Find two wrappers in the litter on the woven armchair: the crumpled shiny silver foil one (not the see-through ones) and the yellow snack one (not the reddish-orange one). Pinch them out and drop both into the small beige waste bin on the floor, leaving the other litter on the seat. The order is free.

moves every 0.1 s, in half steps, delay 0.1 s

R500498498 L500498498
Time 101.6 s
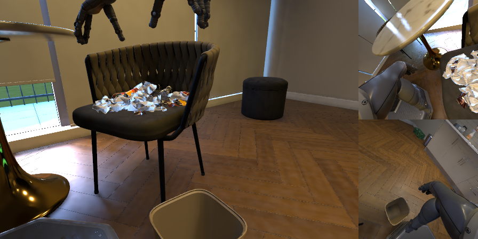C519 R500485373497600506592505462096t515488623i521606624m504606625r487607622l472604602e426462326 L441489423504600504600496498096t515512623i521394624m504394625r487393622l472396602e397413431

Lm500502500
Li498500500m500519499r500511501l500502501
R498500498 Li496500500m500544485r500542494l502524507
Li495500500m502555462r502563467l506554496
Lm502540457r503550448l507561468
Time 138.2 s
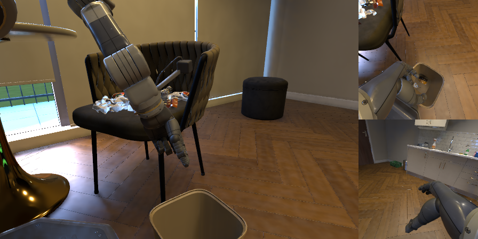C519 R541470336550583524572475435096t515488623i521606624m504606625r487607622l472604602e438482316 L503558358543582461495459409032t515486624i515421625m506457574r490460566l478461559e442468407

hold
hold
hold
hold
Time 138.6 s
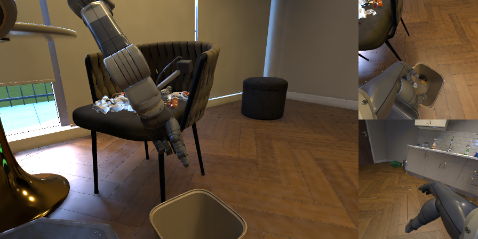C519 R541470336550583524572475435096t515488623i521606624m504606625r487607622l472604602e438482316 L503559358543581461495459409032t515486624i515421625m506457574r490460566l478461559e442468407

hold
hold
hold
hold
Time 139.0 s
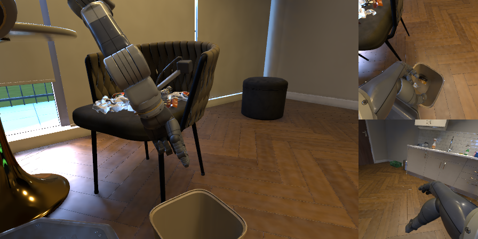C519 R541470336550583524572475435096t515488623i521606624m504606625r487607622l472604602e438482316 L503559358543581461495459409032t515486624i515421625m506457574r490460566l478461559e442468407

done
